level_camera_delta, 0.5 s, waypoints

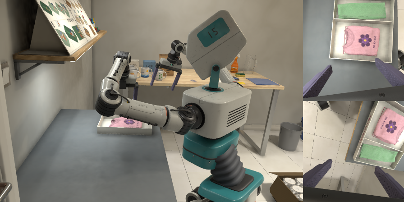R 89 430 1519, -27 96 12, -95 -24 -22, 128. L -134 463 1231, -6 97 22, 97 1 24, 128. Base. Camera 632, 2 33 94, 100 -5 0

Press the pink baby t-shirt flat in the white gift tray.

R500500500500500500500 L489467446513486503500 B500500500
